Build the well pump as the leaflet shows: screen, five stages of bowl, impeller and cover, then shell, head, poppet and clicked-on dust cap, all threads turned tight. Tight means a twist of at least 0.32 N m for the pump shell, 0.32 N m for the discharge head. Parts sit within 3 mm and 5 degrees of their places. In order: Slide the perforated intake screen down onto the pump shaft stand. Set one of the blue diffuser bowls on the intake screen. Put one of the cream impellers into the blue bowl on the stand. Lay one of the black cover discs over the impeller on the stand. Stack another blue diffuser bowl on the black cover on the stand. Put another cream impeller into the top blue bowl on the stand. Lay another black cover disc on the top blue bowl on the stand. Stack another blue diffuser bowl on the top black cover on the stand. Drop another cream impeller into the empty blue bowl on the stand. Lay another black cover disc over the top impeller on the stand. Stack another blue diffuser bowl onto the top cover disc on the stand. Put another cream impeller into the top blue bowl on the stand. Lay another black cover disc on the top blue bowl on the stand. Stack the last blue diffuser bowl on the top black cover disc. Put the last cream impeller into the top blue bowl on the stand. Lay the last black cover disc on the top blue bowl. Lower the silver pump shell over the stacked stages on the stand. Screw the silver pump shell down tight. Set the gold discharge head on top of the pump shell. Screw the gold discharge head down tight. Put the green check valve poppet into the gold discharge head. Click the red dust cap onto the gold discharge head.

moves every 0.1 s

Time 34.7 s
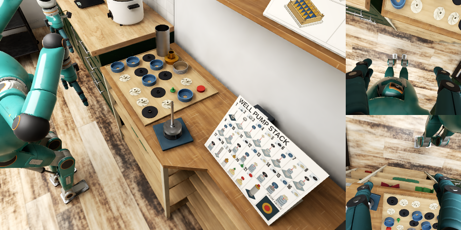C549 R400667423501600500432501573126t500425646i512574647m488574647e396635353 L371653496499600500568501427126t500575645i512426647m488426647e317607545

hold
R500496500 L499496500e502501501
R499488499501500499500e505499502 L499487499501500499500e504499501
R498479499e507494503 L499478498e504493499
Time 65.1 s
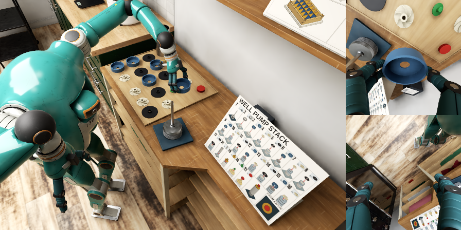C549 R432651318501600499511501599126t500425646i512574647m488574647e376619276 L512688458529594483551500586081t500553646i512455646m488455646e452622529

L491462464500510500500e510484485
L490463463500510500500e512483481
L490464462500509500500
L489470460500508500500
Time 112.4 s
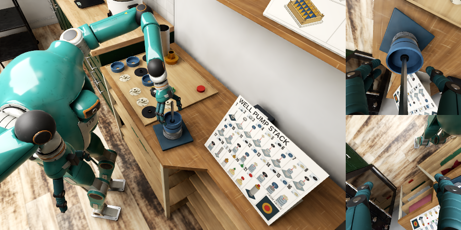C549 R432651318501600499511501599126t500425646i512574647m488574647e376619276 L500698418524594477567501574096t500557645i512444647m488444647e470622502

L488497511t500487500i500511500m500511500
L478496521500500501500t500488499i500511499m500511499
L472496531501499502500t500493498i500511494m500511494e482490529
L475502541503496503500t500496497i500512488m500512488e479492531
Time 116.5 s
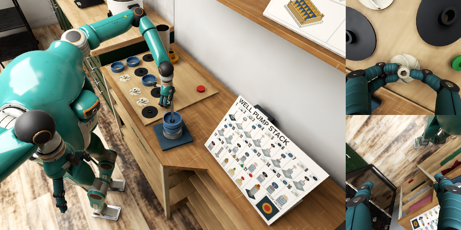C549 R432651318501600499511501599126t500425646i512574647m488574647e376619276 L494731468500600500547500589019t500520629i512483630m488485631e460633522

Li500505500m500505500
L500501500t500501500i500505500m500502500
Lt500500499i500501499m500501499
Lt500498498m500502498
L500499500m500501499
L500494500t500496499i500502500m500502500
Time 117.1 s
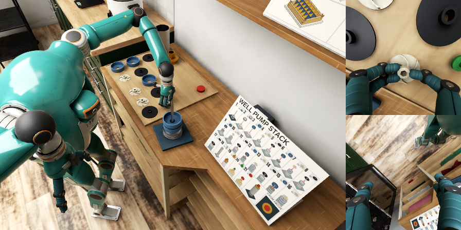C549 R432651318501600499511501599126t500425646i512574647m488574647e376619276 L494731468500600500547500589017t500519629i512485630m488487630e460633522

L500486500
L500479500t500498500i500502500
L500470497e496483502
L501461492i500502499e497478499
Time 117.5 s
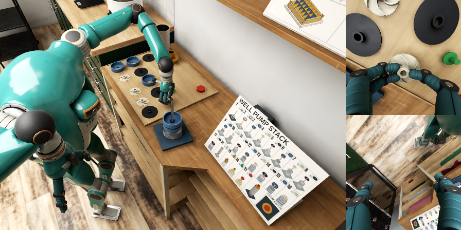C549 R432651318501600499511501599126t500425646i512574647m488574647e376619276 L495722468500600500546500589016t500519629i512485631m488487631e459629523

L501456485
L503454478
L503455473
L504456471
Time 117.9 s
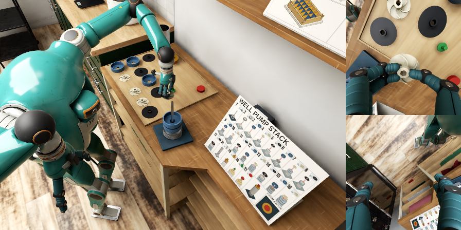C549 R432651318501600499511501599126t500425646i512574647m488574647e376619276 L495703459500600500547500589016t500519629i512485631m488487631e459620520

L504457471
L504456472
L503456471500501500500
L504457470e507479476
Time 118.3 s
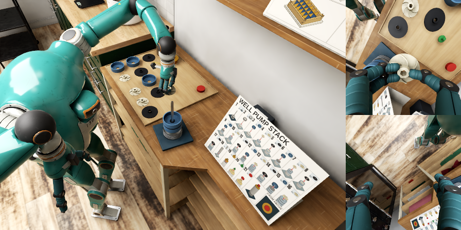C549 R432651318501600499511501599126t500425646i512574647m488574647e376619276 L497687448500600500547500588016t500519629i512485631m488487631e462613512

L505462466
L505468460
L505479457
L506489457
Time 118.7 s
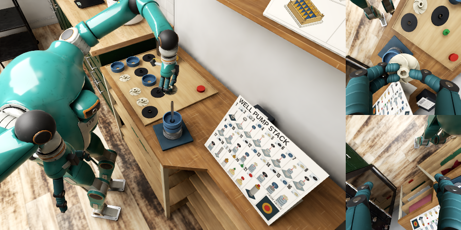C549 R432651318501600499511501599126t500425646i512574647m488574647e376619276 L498671433500600500547500588016t500519629i512485631m488487631e467607498

L505497464
L504500474
L502501485500500500500
L501501494
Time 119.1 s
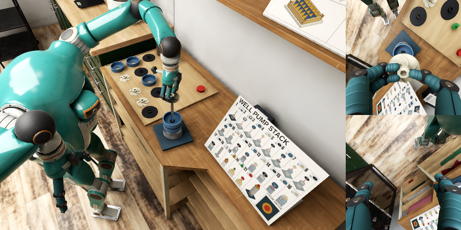C549 R432651318501600499511501599126t500425646i512574647m488574647e376619276 L500670418500600500547500588016t500519629i512485631m488487631e470607486

hold
hold
L500500500
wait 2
L500504500498501499500
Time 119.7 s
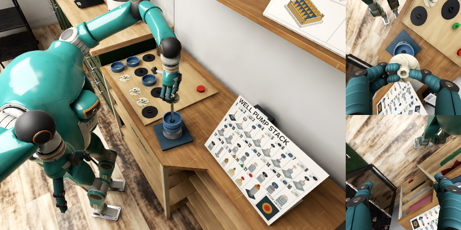C549 R432651318501600499511501599126t500425646i512574647m488574647e376619276 L500670418500600500547500588016t500519629i512485631m488487631e470607486

L500509500497502498500
L500510501497501498500
L500509501
L500508500
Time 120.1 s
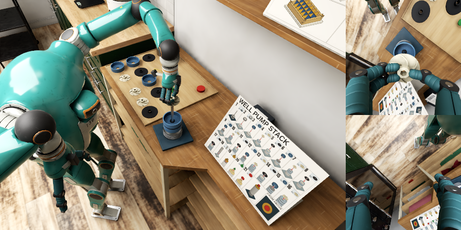C549 R432651318501600499511501599126t500425646i512574647m488574647e376619276 L501674418502600496548502587016t500519629i512485631m488487631e470609489

L500508500
L500507500
L500506500
Lm500503498
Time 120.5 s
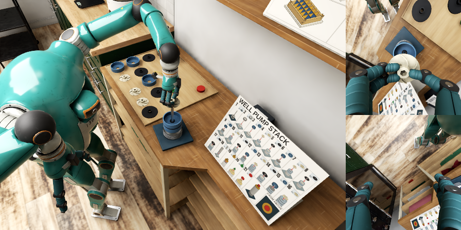C549 R432651318501600499511501599126t500425646i512574647m488574647e376619276 L501676418502600496548502587016t500519629i512485631m488487631e471610489

L500502501t500497499i500503498
hold
hold
hold
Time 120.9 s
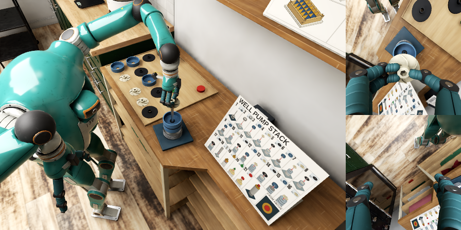C549 R432651318501600499511501599126t500425646i512574647m488574647e376619276 L501677418502600496549502587016t500519629i512485630m488486631e471610489

L499506501500500499500
L499513501499500497500
L499518501497500494500
L499521501495500491500
